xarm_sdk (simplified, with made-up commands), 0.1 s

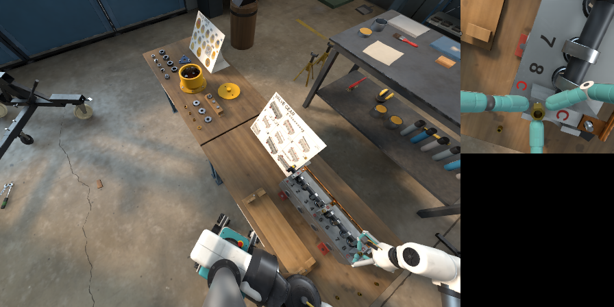R 282 -475 171, 0 0 -100, 77 -64 0, 20, tips 0 -16 167, 14 8 168, -15 8 168. Base. Camera 86 17 1017, 39 21 -89, 46 -89 -1
arm.set_servo_cartesian([282.0, -474.5, 171.0, -179.9, 0.0, 49.9])
arm.set_gripper_position(99)
arm.move_thumb(0.0, -16.4, 167.0)
arm.move_index(14.4, 8.3, 167.6)
arm.move_middle(-14.7, 7.8, 167.8)
base.move(0.0, 0.0, 0.0)

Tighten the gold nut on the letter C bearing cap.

arm.set_servo_cartesian([281.6, -474.5, 170.8, -179.9, 0.0, 49.9])
arm.set_gripper_position(98)
arm.move_index(14.2, 8.8, 167.4)
arm.move_middle(-14.4, 7.6, 167.8)
base.move(0.1, -0.1, 0.0)
